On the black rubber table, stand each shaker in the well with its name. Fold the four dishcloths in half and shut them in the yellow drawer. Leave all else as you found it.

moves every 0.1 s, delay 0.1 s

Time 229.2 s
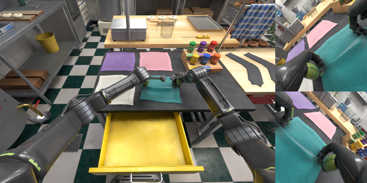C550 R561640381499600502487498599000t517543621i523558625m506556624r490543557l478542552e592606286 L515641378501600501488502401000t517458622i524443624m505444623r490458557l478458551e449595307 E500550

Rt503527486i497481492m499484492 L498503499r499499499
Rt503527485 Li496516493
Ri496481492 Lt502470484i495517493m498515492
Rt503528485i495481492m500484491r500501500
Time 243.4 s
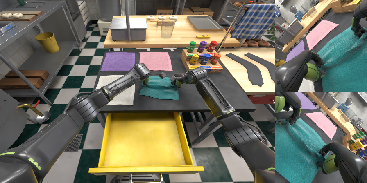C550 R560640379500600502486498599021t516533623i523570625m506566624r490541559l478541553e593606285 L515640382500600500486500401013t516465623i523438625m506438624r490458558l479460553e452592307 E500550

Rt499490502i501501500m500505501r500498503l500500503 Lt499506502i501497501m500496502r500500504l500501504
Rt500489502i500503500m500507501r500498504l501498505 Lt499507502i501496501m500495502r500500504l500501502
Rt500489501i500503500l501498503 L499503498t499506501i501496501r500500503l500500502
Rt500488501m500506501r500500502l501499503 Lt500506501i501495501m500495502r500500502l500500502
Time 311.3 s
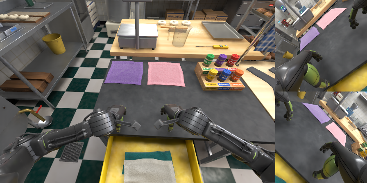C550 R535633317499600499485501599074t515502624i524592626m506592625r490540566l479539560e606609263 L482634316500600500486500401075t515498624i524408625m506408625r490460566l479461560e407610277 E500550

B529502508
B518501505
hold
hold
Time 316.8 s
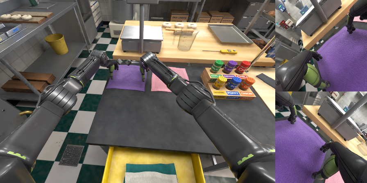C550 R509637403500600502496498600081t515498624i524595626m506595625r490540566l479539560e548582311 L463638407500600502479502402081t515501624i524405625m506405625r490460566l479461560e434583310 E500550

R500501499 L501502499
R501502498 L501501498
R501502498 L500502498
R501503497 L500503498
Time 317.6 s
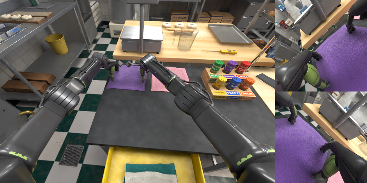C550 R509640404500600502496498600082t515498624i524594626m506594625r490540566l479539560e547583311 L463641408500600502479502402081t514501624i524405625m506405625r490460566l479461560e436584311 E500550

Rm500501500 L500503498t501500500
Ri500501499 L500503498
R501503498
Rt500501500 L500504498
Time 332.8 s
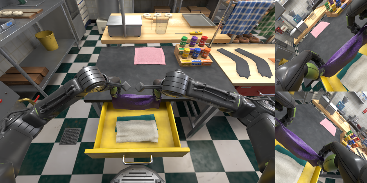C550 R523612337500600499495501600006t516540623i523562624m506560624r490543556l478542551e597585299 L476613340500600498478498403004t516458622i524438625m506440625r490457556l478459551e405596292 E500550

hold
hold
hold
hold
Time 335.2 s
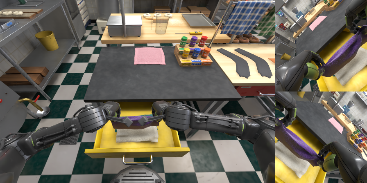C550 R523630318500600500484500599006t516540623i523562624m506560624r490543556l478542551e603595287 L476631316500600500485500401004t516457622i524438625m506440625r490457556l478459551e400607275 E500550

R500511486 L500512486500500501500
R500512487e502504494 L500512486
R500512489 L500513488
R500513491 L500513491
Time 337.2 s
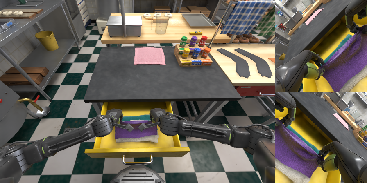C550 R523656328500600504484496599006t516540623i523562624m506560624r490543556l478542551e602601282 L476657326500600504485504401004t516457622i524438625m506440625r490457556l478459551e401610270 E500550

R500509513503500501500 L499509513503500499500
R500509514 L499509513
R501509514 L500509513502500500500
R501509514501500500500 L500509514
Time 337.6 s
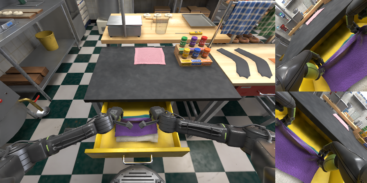C550 R523661334499600506484494599006t516540623i523562624m506560624r490543556l478542551e600602283 L476662333501600507485507401004t516457622i524438625m506440625r490457556l478459551e402611271 E500550

R500508513 L499509513e504499507
R500508511 L499507511
R501507509e496498505 L500506509
R501505507 L500505507
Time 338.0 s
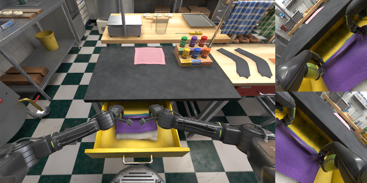C550 R523665340499600507484493599006t517540623i523562624m506561624r490543556l478542551e598603284 L476666338501600507484507401004t516457622i524438625m506440625r490457556l478459551e404611273 E500550

R500502504 L499503504
R500500501
hold
hold
R501497499t501515494i499492498r500500501 L500497500t501487495m500509496r500500501
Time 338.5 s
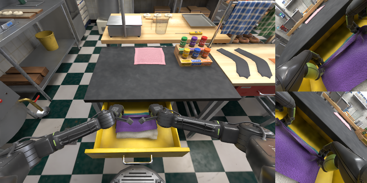C550 R523666341499600507484493598006t517540623i523562624m506561624r490543556l478542551e598602285 L476667339501600507484507401004t516457622i524438625m506440625r490457556l478459551e405611273 E500550

R501496500t500503498i499497499m500498499r500499504l500500502 L499496500500499500500t500498499i499504498m500503498r500501504l500500502
R501495500t499488501i500505500m500507500r500498508l501497505 L499495500t499514502i499495500m500493500r500502508l501502507
R501495499t498487502i500504501m500506501r500499506l501497507 L499495500t499515502i500497500m500495500r500501506l500501505
R501494499t498482501i500510501m500512501 L499494499t498521501i500490500m500489500r500500503
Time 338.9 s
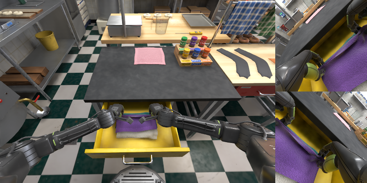C550 R523664341499600507484493598019t516532624i523566625m506565625r490541563l479539556e598602285 L475665339501600507485507401018t516467624i523434625m506435625r490459563l478460557e404611273 E500550

R501494499t499490501i500506501m500506501r500500502l500500504 L500494499t499510501i500495500m500495500r500500502l500500502
R501495499t500493500i500506500m500506500r500500502l500500502 L500494499t500508500i500494500m500494500r500500502
R500495498t500496500i500504500m500503500 L499495499t500504500i500495500m500495500
R500495499m500503500r500499501 L499495498i500496500m500496500r500500501l501500501
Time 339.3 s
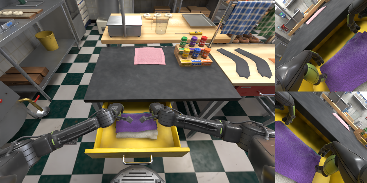C550 R523662341499600507484493598039t515520624i523574626m506574625r490541565l478539560e599601285 L475663339501600507485507401038t515480624i524427625m506427625r490459565l478460559e404610274 E500550

R501495499r500499501 L500495498r500501501
L500496499l501501501
hold
hold
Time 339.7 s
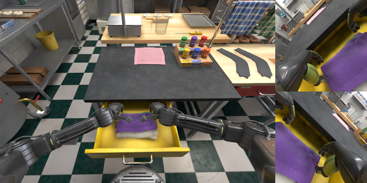C550 R524661341499600507484493598042t515519624i523575626m506575625r490540566l479539560e600601285 L475662339501600507485507401042t515481624i524425625m506425625r490460566l479461560e403610274 E500550

hold
R501493496 L500494496
R501488493 L499489493
R501483490 L498484490
R501480488t500498500i500502500m500502500 L498480488t500502500i500498500m500498500
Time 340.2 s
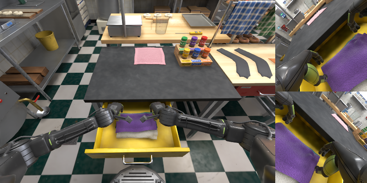C550 R524658339499600507484493598042t515519624i523575626m506575625r490540566l479539560e601600284 L475659337501600507485507401042t515481624i524425625m506425625r490460566l479461560e402609273 E500550

R502477489 L498477489499501500500
R502475492499500499500t500495500i500505500m500505500 L499475492t500506500i500495500m500495500
R502473496498500499500t500495500m500505500e504487508 L498473496498500500500e496490510
R502472498497500500500t500495500i500505500m500505500 L498472498497499500500t500505500i500495500m500495500
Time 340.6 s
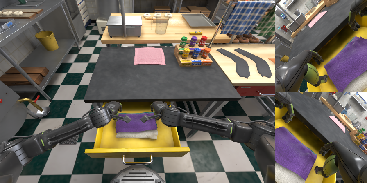C550 R525648335499600506484494599049t515515624i523579626m506579625r490540566l479539560e604596286 L474649334501600506484506401049t515485624i524421625m506421625r490460566l479461560e399606275 E500550

R502472499497501500500t500494500i500505500m500505500 L499472499497499501500t500505500i500495500m500495500
R501473499498501499500i500505500m500504500 L499473499498499501500t500505500i500495500m500495500
R501476500498501499500t501495500i500505500m500505500 L499476499498499500500t501505500i500495500m500495500
R501480499498500500500t501495500i500505500m500505500 L499479500498500500500t501505500i500496500m500496500
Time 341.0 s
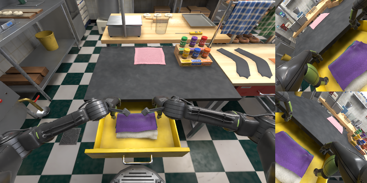C550 R526637335500600503485497599061t514509624i523585626m507585625r490540566l479539560e604591289 L473638333500600503486503401061t514491624i524415625m506415625r490460566l479461560e399603279 E500550

R501483499498500500500 L499483500498500500500i500497500m500496500
R500486499 L499486500t500502500i500498500m500498500
R500491500t500499500 L500491499
hold
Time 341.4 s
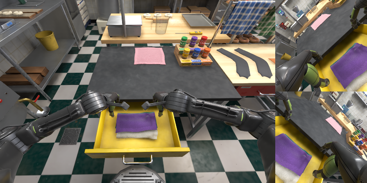C550 R526630335500600501485499599069t515505624i523589626m507589625r490540566l479539560e604589290 L472631334500600500486500401069t515495624i524411625m506411625r490460566l479461560e399601281 E500550

hold
hold
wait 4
B502499500
B509497500
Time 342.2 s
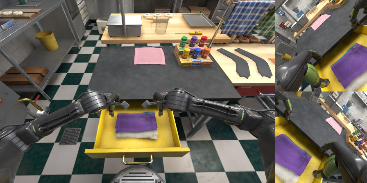C550 R526630335500600501485499599070t515504624i523589626m507589625r490540566l479539560e605589291 L473631334500600500486500401069t515495624i524411625m506411625r490460566l479461560e399601281 E500550

B518493500
R501501502 B528490501
B537487501
B544484501
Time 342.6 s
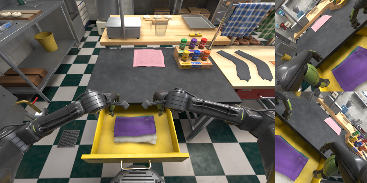C550 R526630336500600501486499599070t515504624i523589626m507589625r490540566l479539560e605589292 L473631334500600501486501401069t515495624i524411625m506411625r490460566l479461560e400601282 E500550

B550482501
B553481502
B556480502
B556479502
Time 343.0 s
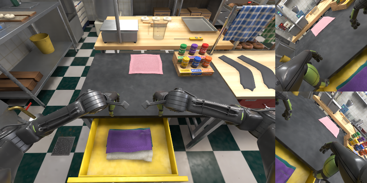C550 R526630335500600501485500599070t515504624i523589626m507589625r490540566l479539560e605589291 L473631334500600500486500401069t515495624i524411625m506411625r490460566l479461560e399601281 E500550

B555480501
B552481501
B548482501
B542484501
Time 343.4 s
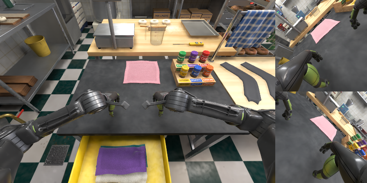C550 R526630335500600500485500599070t515504624i523589626m507589625r490540566l479539560e604589289 L472631333500600500486500401069t515495624i524411625m506411625r490460566l479461560e399601280 E500550

L499499497500500500500 B534488501
B526491501
B517494501
hold
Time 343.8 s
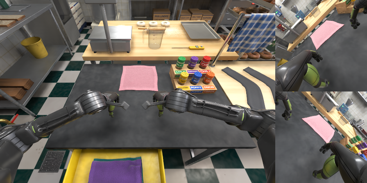C550 R526630334500600500485500599070t515504624i523589626m507589625r490540566l479539560e604589289 L472631332500600500486500401069t515495624i524411625m506411625r490460566l479461560e399601280 E500550

hold
L499498498
hold
hold
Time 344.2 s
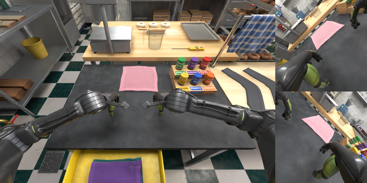C550 R526630335500600501485499599070t515504624i523589626m507589625r490540566l479539560e605589291 L472631334500600500486500401069t515495624i524411625m506411625r490460566l479461560e399601282 E500550

hold
hold
hold
hold
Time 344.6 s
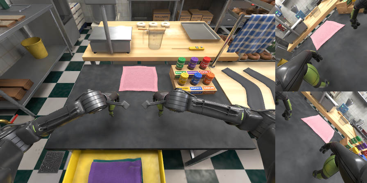C550 R526630335500600500485500599070t515504624i523589626m507589625r490540566l479539560e604589290 L472631333500600500486500401069t515495624i524411625m506411625r490460566l479461560e399601281 E500550

hold
R501498508t500499500i500501500m500501500 L502497509t500501500i500499500m500499500
R501496518t500498500i500502500m500503500 L504496520t500502500i500498500m500498500
R501495526500501500500 L506495528t500502500i500498500
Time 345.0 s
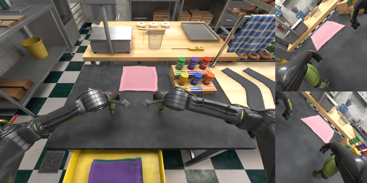C550 R526630339500600500485500599072t515504624i524590626m507590625r490540566l479539560e604588292 L473630338500600500486500401071t515496624i524410625m506410625r490460566l479461560e401601284 E500550

R502494530t500497500i500503500m500503500 L506494531501500500500t500503500i500497500m500497500
R502494531501501501500 L506493533
R502493532t500497500i500503500m500502500 L507493534t500503500i500497500m500497500
R502493532501501500500 L507493534
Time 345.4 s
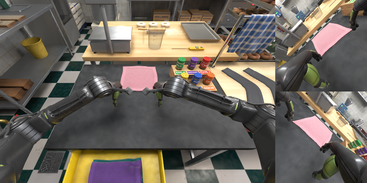C550 R527628353500600501487499599078t515501624i524593626m507593625r490540566l479539560e601587295 L476628352500600500486500401077t515499624i524407625m507407625r490460566l479461560e408599291 E500550

R502493532501501500500t500498500i500502500m500502500e490492512 L507493534501499500500t500503500i500498500m500498500
R502494533501501500500e490492512 L506494535502499499500
R502495533e488494511 L505495535t500501500
R501497533e485496511 L503496535
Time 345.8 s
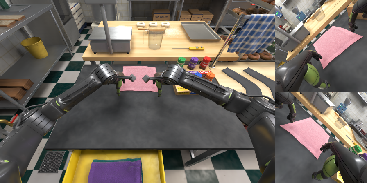C550 R528626367500600501488499599081t515499624i524595626m507595625r490540566l479539560e596584300 L479627368500600501487501401082t515502624i524405625m507405625r490460566l479461560e415596298 E500550

R500498535501501501500e483495512 L503497535
R499500535 L502500535
R499500535501500500500 L501500535
R499499535 L501499535
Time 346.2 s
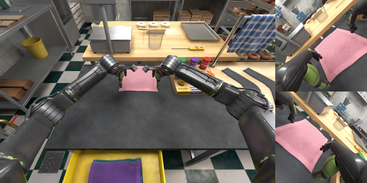C550 R528626383500600501489499599081t515499624i524595626m507595625r490540566l479539560e588582305 L480627383500600501487501401082t515502624i524405625m507405625r490460566l479461560e424591304 E500550

R500499535 L501499535
R500500532 L501500533
R500502529 L501501529
R499505521 L501506521
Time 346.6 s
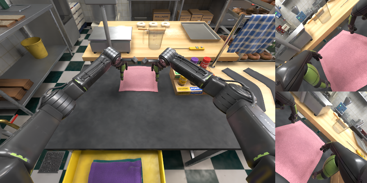C550 R528628399500600501488499599081t515499624i524595626m507595625r490540566l479539560e577579310 L481628399500600501487501401082t515502624i524405625m507405625r490460566l479461560e434585309 E500550

R499510513 L500510513
R500513506 L500513505
R500514501 L500514501
R500514499 L499515499
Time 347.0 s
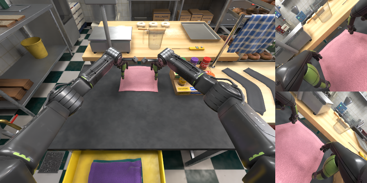C550 R527634402500600502489498599081t515499624i524595626m507595625r490540566l479539560e572580311 L481634402500600501487502401082t515502624i524405625m507405625r490460566l479461560e440585310 E500550

R500512498 L500512498
R500506498 L500506498
L500501498
hold
